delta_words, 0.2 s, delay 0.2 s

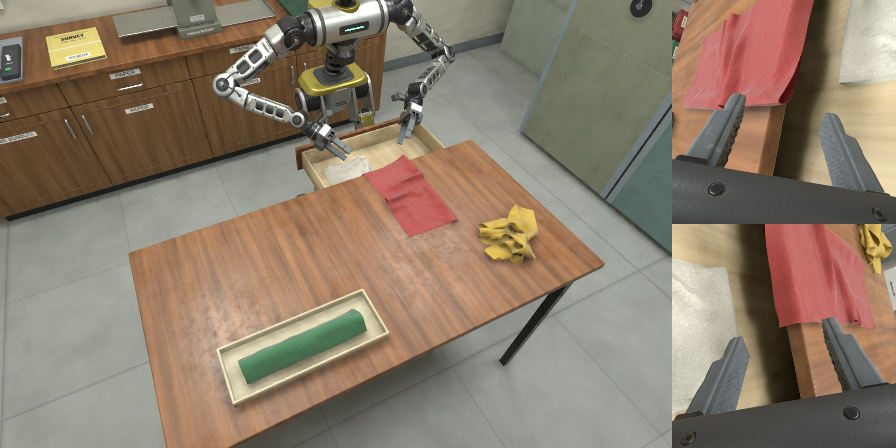R 40 1006 1193, 81 44 -39, 23 -85 -48, 60. L 263 1003 1282, -28 45 -85, -25 82 52, 60. Base. Camera 1845, 0 76 65, 100 -1 0

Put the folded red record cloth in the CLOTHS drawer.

R right 26 down 30 near 16 tipnear 6 ccw 1 tipright 4 open 5 L left 7 down 22 near 21 tipnear 8 tipright 4 close 2 B500500500
